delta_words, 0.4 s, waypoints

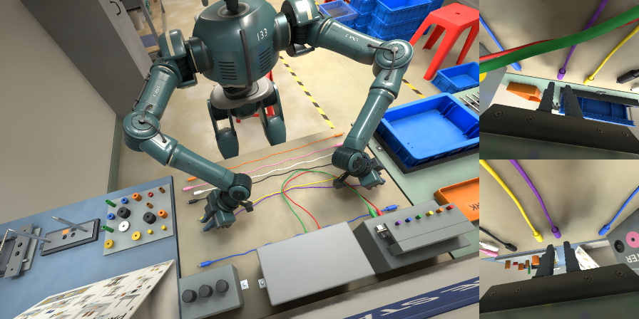R -208 692 220, -65 72 -25, 36 0 -93, 19. L 371 693 352, 70 72 7, -10 1 99, 19. Base. Camera 1538, -12 82 55, 99 14 0

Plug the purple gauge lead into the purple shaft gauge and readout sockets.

R right 2 down 31 away 1 ccw 3 L right 1 down 31 near 1 ccw 1 B500500500
